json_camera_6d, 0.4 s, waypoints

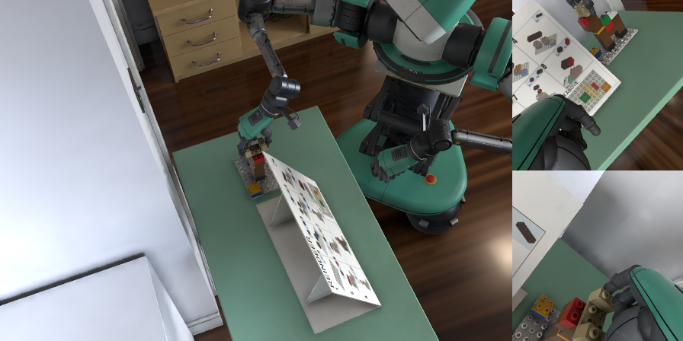R -3 -64 1688, 6 54 84, -92 36 -16, 37, tips 16 13 124, 14 85 125, 6 45 63, -10 43 56, -22 42 51. L 363 7 1647, 5 52 86, 100 -8 -1, 30, tips 15 -16 124, 15 -77 125, 7 -44 74, -10 -40 66, -22 -39 59. Base. Camera 1546, -8 -53 -84
{"right": {"position": [-0.003, -0.064, 1.688], "rotation": [0.385, 0.764, -0.518, -0.921, 0.357, -0.159], "gripper": 0.037, "thumb": [0.016, 0.013, 0.124], "index": [0.014, 0.085, 0.125], "middle": [0.006, 0.045, 0.063], "ring": [-0.010, 0.043, 0.056], "little": [-0.022, 0.042, 0.051]}, "left": {"position": [0.363, 0.007, 1.647], "rotation": [-0.060, -0.854, 0.518, 0.997, -0.077, -0.012], "gripper": 0.030, "thumb": [0.015, -0.016, 0.124], "index": [0.015, -0.077, 0.125], "middle": [0.007, -0.044, 0.074], "ring": [-0.010, -0.040, 0.066], "little": [-0.022, -0.039, 0.059]}, "base": [0.000, 0.000, 0.000]}

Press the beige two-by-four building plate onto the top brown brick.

{"right": {"position": [-0.002, -0.059, 1.697], "rotation": [0.385, 0.766, -0.514, -0.920, 0.361, -0.151], "gripper": 0.022, "thumb": [0.017, 0.043, 0.118], "index": [0.017, 0.054, 0.120], "middle": [0.006, 0.044, 0.062], "ring": [-0.010, 0.043, 0.056], "little": [-0.021, 0.041, 0.051]}, "left": {"position": [0.362, 0.008, 1.647], "rotation": [-0.060, -0.854, 0.517, 0.997, -0.078, -0.013], "gripper": 0.029, "thumb": [0.015, -0.016, 0.124], "index": [0.015, -0.078, 0.125], "middle": [0.007, -0.044, 0.073], "ring": [-0.010, -0.040, 0.066], "little": [-0.021, -0.039, 0.059]}, "base": [0.000, 0.000, 0.000]}
